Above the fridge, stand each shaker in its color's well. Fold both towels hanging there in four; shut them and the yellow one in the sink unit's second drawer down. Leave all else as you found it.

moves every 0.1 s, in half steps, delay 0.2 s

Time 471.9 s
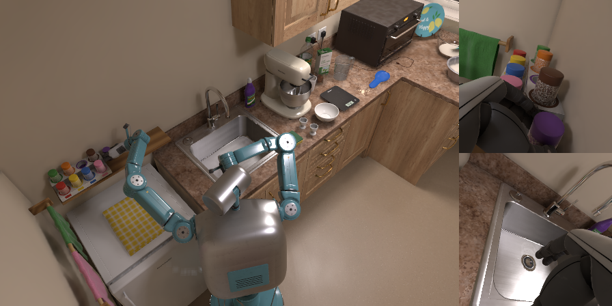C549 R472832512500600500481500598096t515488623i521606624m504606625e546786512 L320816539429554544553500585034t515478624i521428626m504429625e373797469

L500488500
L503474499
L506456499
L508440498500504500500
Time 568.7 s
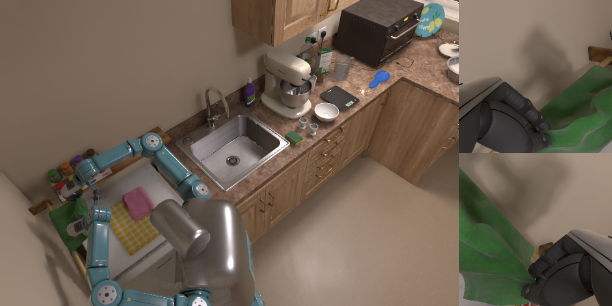C549 R313794455483595527408495461000t515540623i521555626m505555625e394765499 L332795413482592534593504538000t516462624i523450625m505450625e382768337

R566498512491520496500 L534498503493520496500
R567498510491520496500 L534498503493518496500
R567500510491520496500 L534500503492518497500
R566500512491520496500 L533500500492520497500
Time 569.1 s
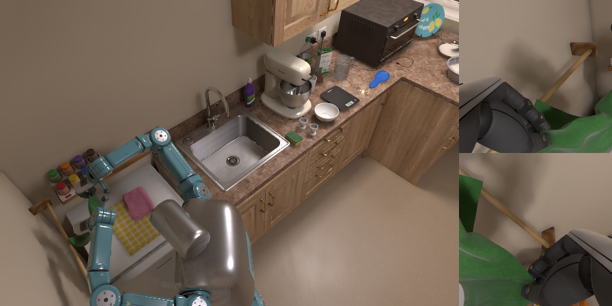C549 R328794457489597522403494476000t515540623i521555626m505555625e403764506 L339794414488594532597504523000t516462624i523450625m505450625e382768334

R566498512491520496500 L533500500492520497500
R565498511491520496500 L534500503492520497500
R560500510491520496500 L531500503494518498500
R551500509491516496500 L527500503494514498500e504492493
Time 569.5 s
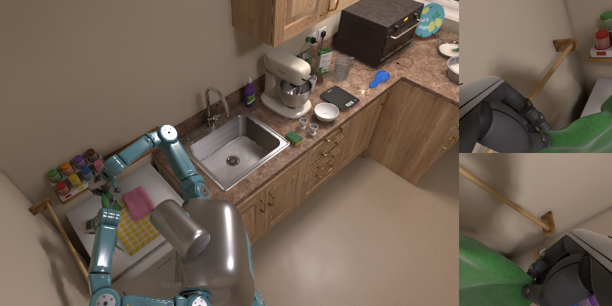C549 R342794459493599516401495491000t515540623i521555625m505555625e410766512 L347795414494596528600504509000t516462624i523450625m505450625e382767332

R537500505495512497500e509512513 L519500500497510498500
R526500505497508498500e500514507 L512498500498508499500
L504500500
hold
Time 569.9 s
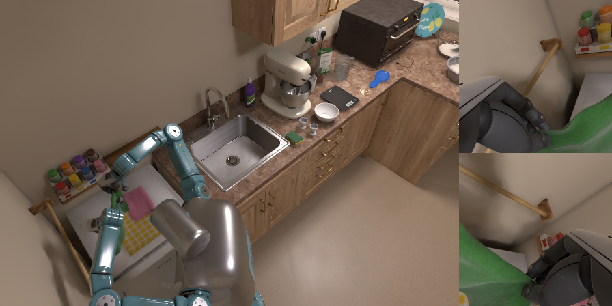C549 R353795460496599511400496502000t515540623i521555625m505555625e414768516 L352794414497597525600503499000t516462624i523450625m505450625e383766330

R500500500
hold
hold
R500500500
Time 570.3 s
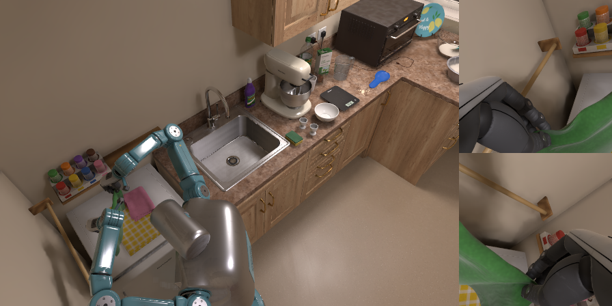C549 R353794461497599510400497503000t515540623i521555625m505555625e414769516 L352794414498597525600503498000t516462624i523450625m505450625e383767330

hold
hold
hold
hold
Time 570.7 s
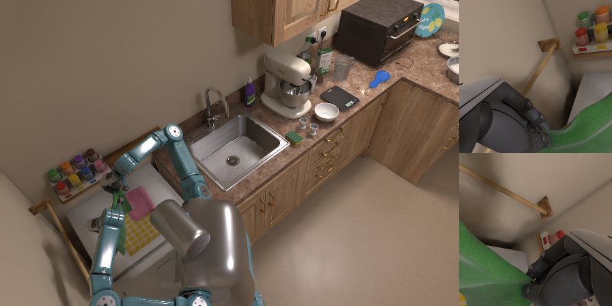C549 R353794461497599511400497503000t515540623i521555625m505555625e414769516 L352794414498597525600503498000t516462624i523450625m505450625e383767330

hold
hold
hold
hold
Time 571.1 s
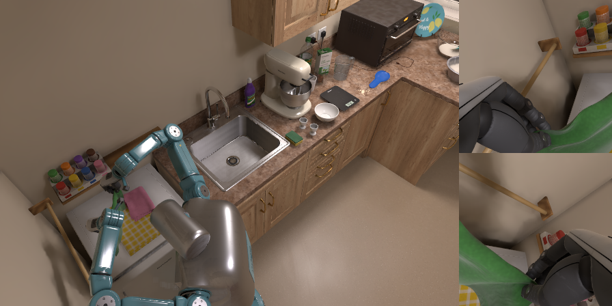C549 R353794461497599511400497503000t515540623i521555625m505555625e414769516 L352794414498597525600503498000t516462624i523450625m505450625e383767330

hold
hold
hold
hold
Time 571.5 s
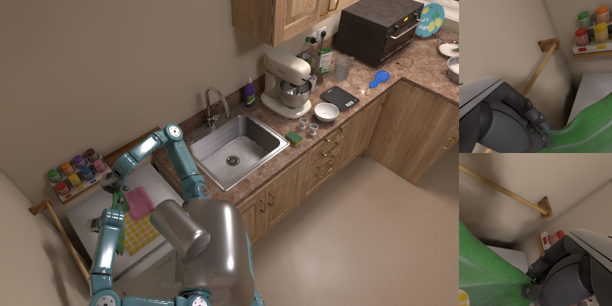C549 R353794461497599511400497503000t515540623i521555625m505555625e414769516 L352794414498597525600503498000t516462624i523450625m505450625e383767330

hold
hold
hold
hold
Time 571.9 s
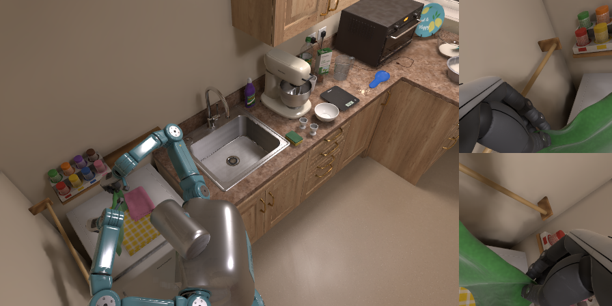C549 R353794461497599511400497503000t515540623i521555625m505555625e414769516 L352794414498597525600503498000t516462624i523450625m505450625e383767330

hold
hold
hold
hold
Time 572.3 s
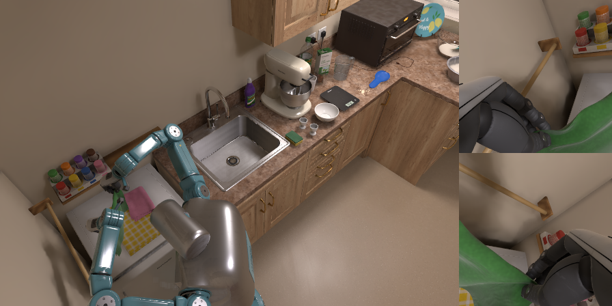C549 R353794461497599511400497503000t515540623i521555625m505555625e414769516 L352794414498597525600503498000t516462624i523450625m505450625e383767330

hold
hold
hold
hold
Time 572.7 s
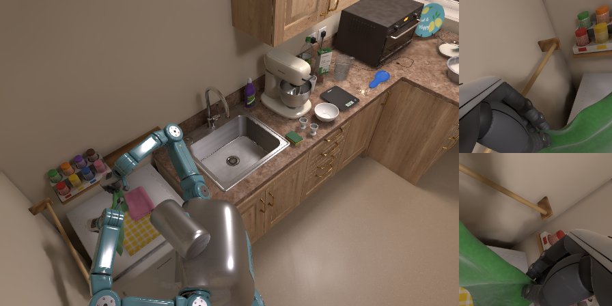C549 R353794461497599511400497503000t515540623i521555625m505555625e414769516 L352794414498597525600503498000t516462624i523450625m505450625e383767330

hold
hold
hold
hold
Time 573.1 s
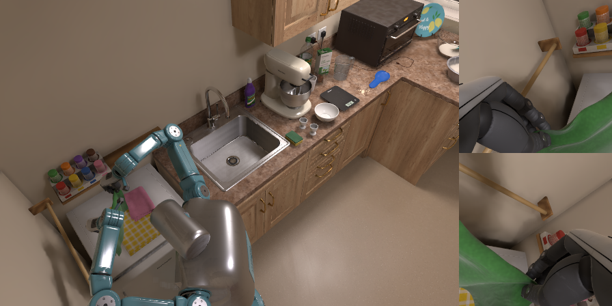C549 R353794461497599511400497503000t515540623i521555625m505555625e414769516 L352794414498597525600503498000t516462624i523450625m505450625e383767330

hold
hold
hold
hold
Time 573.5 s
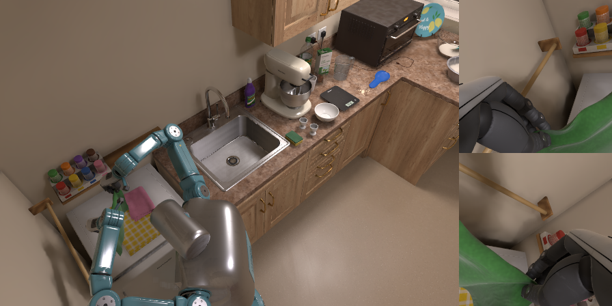C549 R353794461497599511400497503000t515540623i521555625m505555625e414769516 L352794414498597525600503498000t516462624i523450625m505450625e383767330

hold
hold
hold
hold
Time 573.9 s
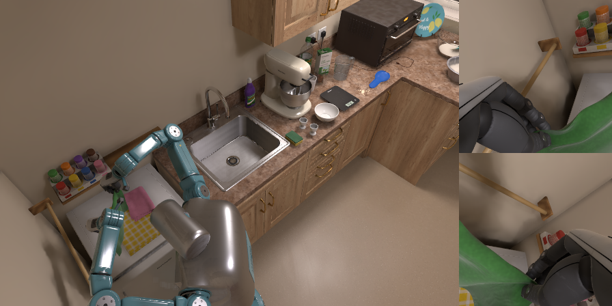C549 R353794461497599511400497503000t515540623i521555625m505555625e414769516 L352794414498597525600503498000t516462624i523450625m505450625e383767330

hold
B498499497
B491497487
B480494473
B469492458
B461490446
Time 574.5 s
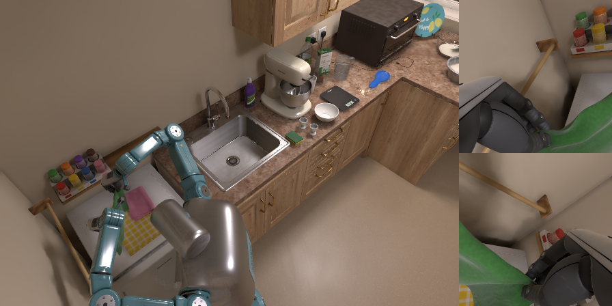C549 R355795463497599511400497504000t515540623i521555625m505555625e417769518 L353795416498597525600503496000t516462624i523450625m505450625e383767332

B455488438
B451487433
B450487431
B451488432
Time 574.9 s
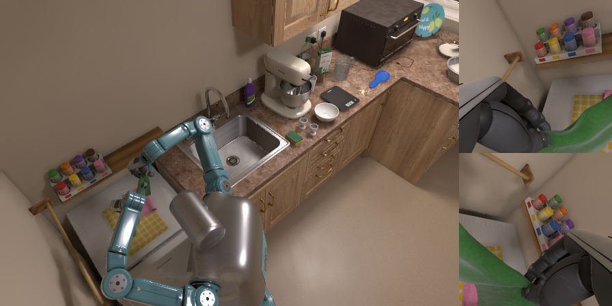C549 R384795484499599511402497520000t515540623i521555625m505555625e454769528 L375795438502597525598503481000t516462624i523450625m505450625e391767350

B455489437
B461490446
B469491457
B479494470
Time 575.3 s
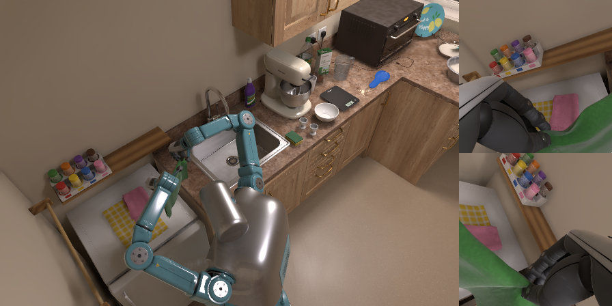C549 R427794504501599511408496540000t514540623i521555625m505555625e504769533 L408794462507597524592503461000t515462624i523450625m505450625e405766372

B490497485
hold
hold
hold
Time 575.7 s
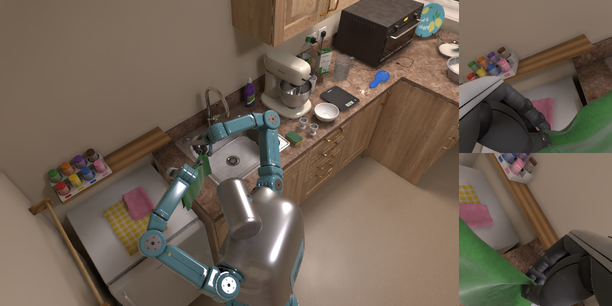C549 R448794511502599511413496549000t514540623i521555625m505555625e527769531 L426794470509597523588503452000t515462624i523450625m505450625e413766382

hold
hold
hold
hold
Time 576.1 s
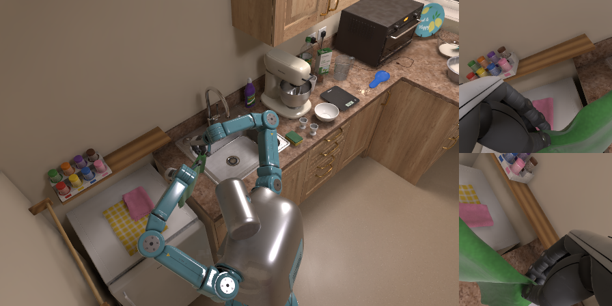C549 R447794510502599511413497549000t514540623i521555625m505555625e526769532 L424794470509597523588503452000t515462624i523450625m505450625e412767381

hold
hold
hold
hold
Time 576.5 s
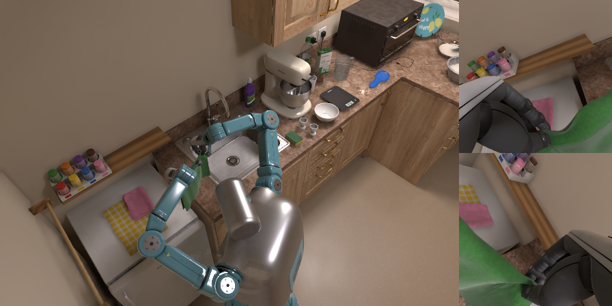C549 R447794510502599511413497549000t514540623i521555625m505555625e526769532 L424794470509597523588503452000t515462624i523450625m505450625e412767381

hold
hold
hold
hold
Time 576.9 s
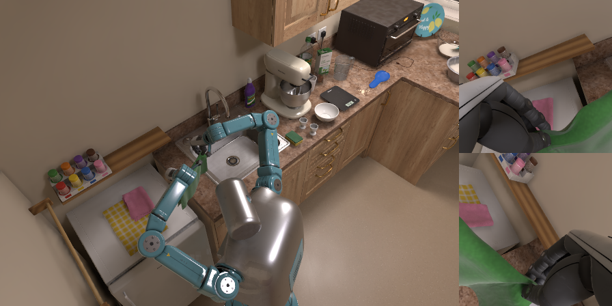C549 R447794510502599511413497549000t514540623i521555625m505555625e526769531 L424794470509597523588503452000t515462624i523450625m505450625e412767381

hold
hold
hold
hold
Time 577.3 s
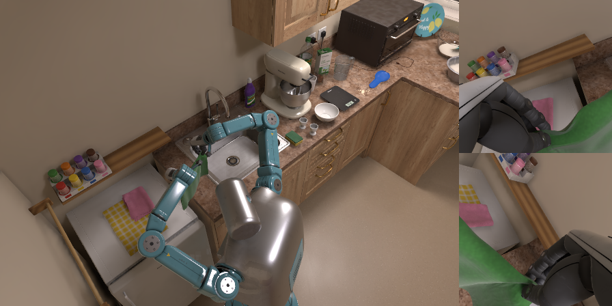C549 R447794510502599511413497549000t514540623i521555625m505555625e526769531 L425794470509597523588503452000t515462624i523450625m505450625e412767381

hold
hold
hold
hold
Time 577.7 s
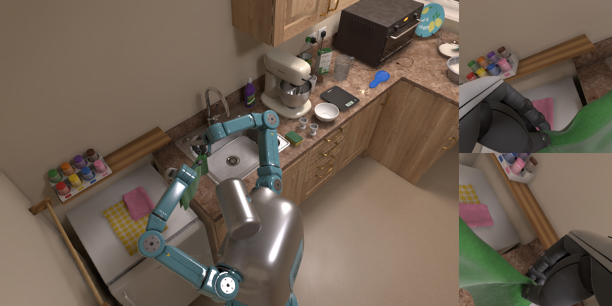C549 R447794510502599511413497549000t514540623i521555625m505555625e526769531 L425794470509597523588503452000t515462624i523450625m505450625e412767381

hold
hold
hold
hold
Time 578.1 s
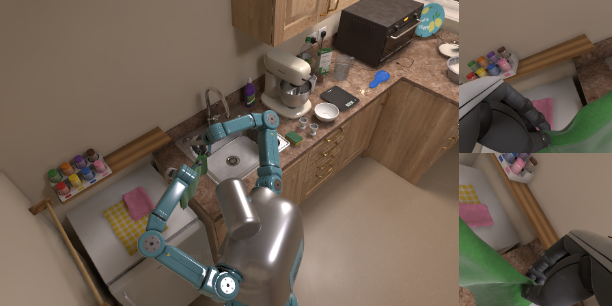C549 R447794510502599511413497549000t514540623i521555625m505555625e526769531 L425794470509597523588503452000t515462624i523450625m505450625e412767381

hold
hold
hold
hold
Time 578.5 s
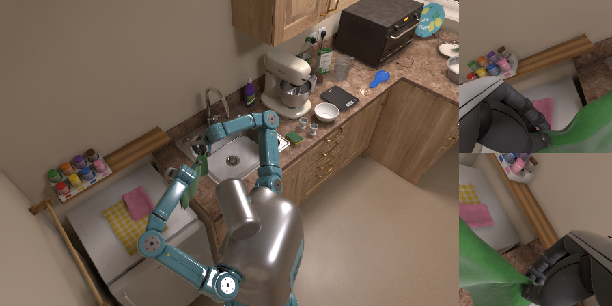C549 R447794510502599511413497549000t514540623i521555625m505555625e526769531 L425794470509597523588503452000t515462624i523450625m505450625e412767381

hold
hold
hold
hold
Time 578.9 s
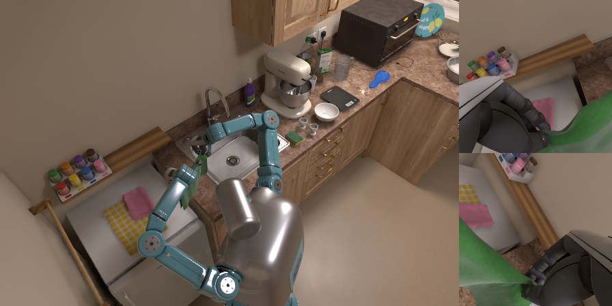C549 R447794510502599511413497549000t514540623i521555625m505555625e526769531 L425794470509597523588503452000t515462624i523450625m505450625e412767381

hold
hold
hold
hold
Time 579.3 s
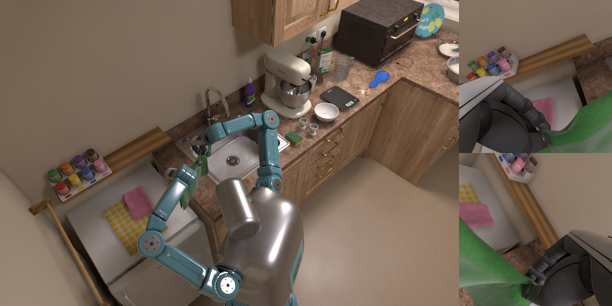C549 R447794510502599511413497549000t514540623i521555625m505555625e526769531 L425794470509597523588503452000t515462624i523450625m505450625e412767381

hold
hold
hold
hold
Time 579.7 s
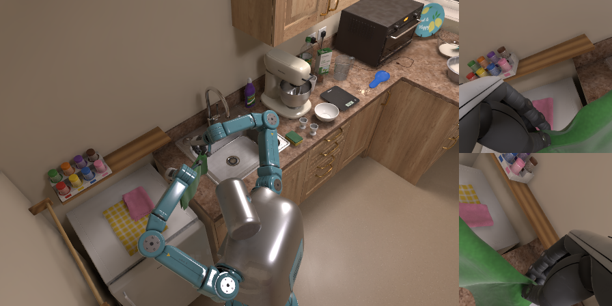C549 R447794510502599511413497549000t514540623i521555625m505555625e526769531 L425794470509597523588503452000t515462624i523450625m505450625e412767381

hold
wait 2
R496508488500502500500 L492508490499502502500
R492516476499506502500 L484516480499506502500
R485528457496510502500 L471528467496510502500
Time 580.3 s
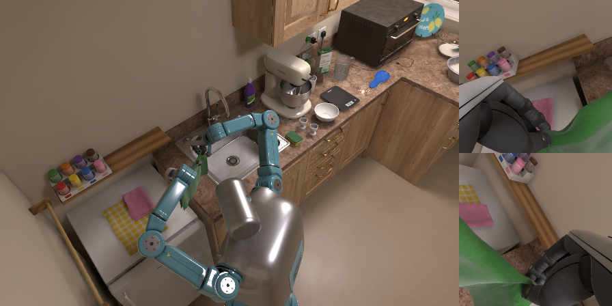C549 R447794510502599511413497549000t514540623i521555625m505555625e526769531 L425794470509597523588503452000t515462624i523450625m505450625e412767381

R481538445496512502500 L462538456496512502500
R479542441496514502500 L458542451495514504500
R480542439495514504500 L458542451495514504500
R480540439495514504500e448472474 L459542452493514503500
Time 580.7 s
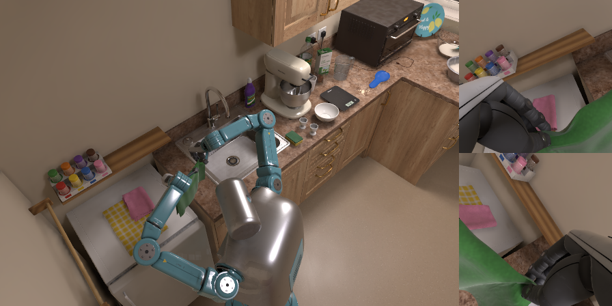C549 R444800502501600509416496554000t514540623i521555625m505555625e521766530 L419800463509597521584504446000t515462624i523450625m505450625e407771374

R480540439496514502500e442470468 L459542452493514503500
R480540439496514502500e437474464 L459540452495514504500
R480542439495514504500e436480463 L458540454495514504500
R479544441495516504500 L458542454495516504500
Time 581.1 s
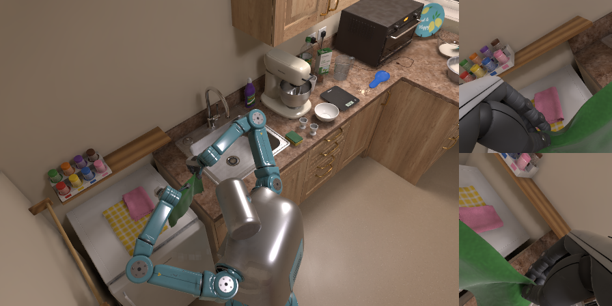C549 R440809489500600506422496563000t514540623i521555625m505555625e509760525 L410809453508598516578504437000t515461624i523450625m505450625e402779362

R478544443495516504500 L458544454495514504500
R476546444498514503500 L458548458496512502500
R475548450499512502500 L459550464497512501500e499534450
R475546458500510500500 L460546470500512500500e502530456
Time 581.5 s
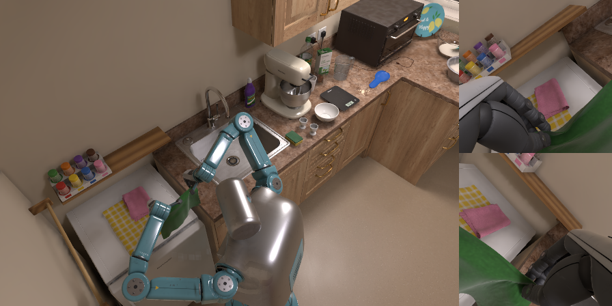C549 R435818476498600503430497571000t514540623i521555625m505555625e494757516 L401818443507599512571504429000t515461624i523450625m505450625e400786349

R477542466500508500500 L466540476500510500500e503526466
R483530475499506502500 L475530484500506500500
R491520485499504502500 L483522489500504500500
R497508493 L492510495
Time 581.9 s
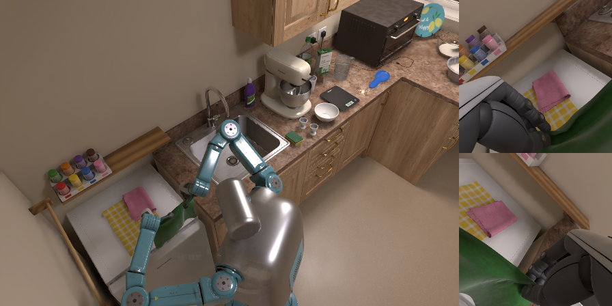C549 R429828467498600503436496577000t514540623i521555625m505555625e480758507 L393828436507599510564503424000t515461624i523450625m505450625e400793340

R498502499500502500500
R500500500
hold
hold
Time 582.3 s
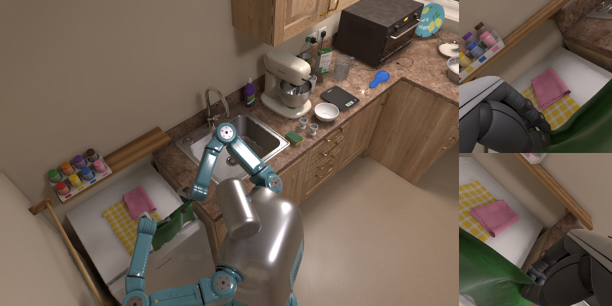C549 R428831465498600503438496578000t514540623i521555625m505555625e477759504 L390831435508599510563503422000t515461624i523450625m505450625e400795338

hold
hold
R498500499
hold
hold
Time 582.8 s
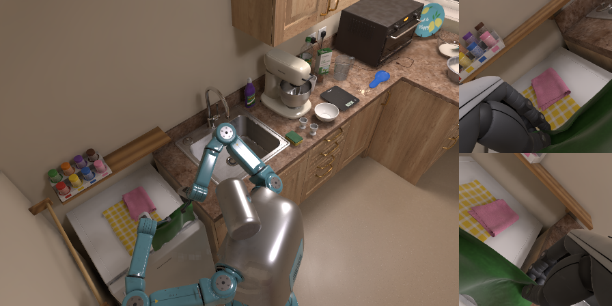C549 R428831465498600503438496578000t514540623i521555625m505555625e477759504 L390831435507599510563503422000t515461624i523450625m505450625e400795338

hold
hold
hold
hold
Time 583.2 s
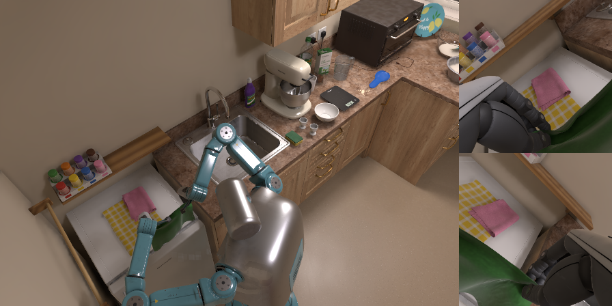C549 R428831465498600503438496578000t514540623i521555625m505555625e477759504 L390831435507599510563503422000t515461624i523450625m505450625e400795338

hold
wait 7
R501508498 L501510498
R503518499 L501520498500502500500
R502530501 L501530498
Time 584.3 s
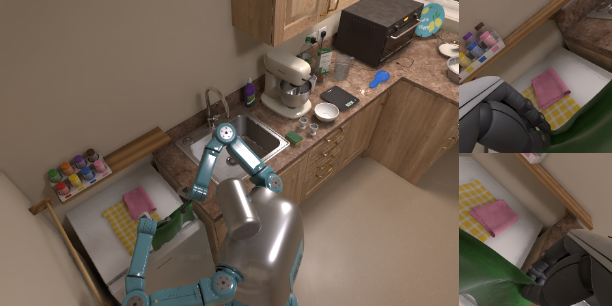C549 R428831465498600503438496578000t514540623i521555625m505555625e477759504 L390831435507599510563503422000t515461624i523450625m505450625e400795338

R500538504e488514500 L499536502
R491538513e491516503 L492538512
R484534521e493518510 L483534522
R478532526 L478532526
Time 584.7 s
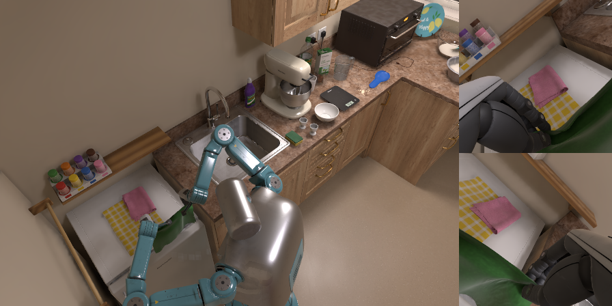C549 R428837465498600503438496578000t514540623i521555625m505555625e475762504 L391837435508599510562503422000t515461624i523450625m505450625e400798338

R477532528 L477530528
R477532528500498500500 L478530526
R478532526 L478530526
R480532527 L478530526
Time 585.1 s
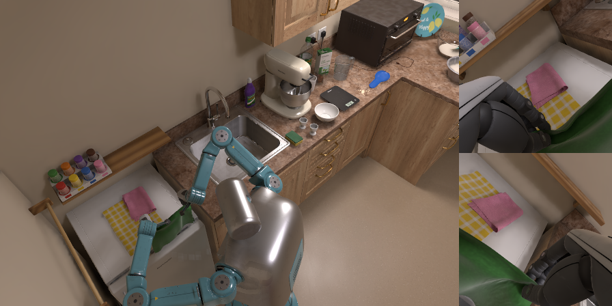C549 R424844470498600503438496578000t514540623i521555625m505555625e473766506 L387844440508599510562503422000t515461624i523450625m505450625e399802343

R480532527 L478530526
R478532526 L478530526
R477532528 L478532526e498508529
R477532528e497516508 L477530528
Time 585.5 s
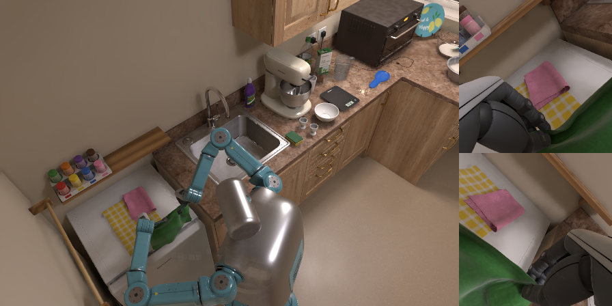C549 R419851476498600503437497578000t514540623i521555625m505555625e473771509 L382850446508599510562503422000t515461624i523450625m505450625e398805349

R480534527 L477530528
R479532525 L478530526
R479534525 L479532525
R478534526 L479532525
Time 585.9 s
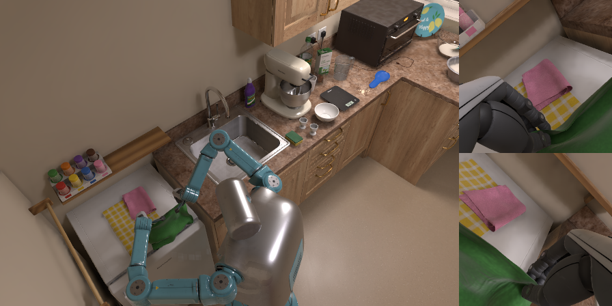C549 R414858482498600503437496578000t514540623i521555625m505555625e471776511 L377857452508599510562503422000t515461624i523450625m505450625e398807355

R480534527 L478532526
R480532527 L478532526
R479534525 L479532525
R479534525e500540514 L479532525
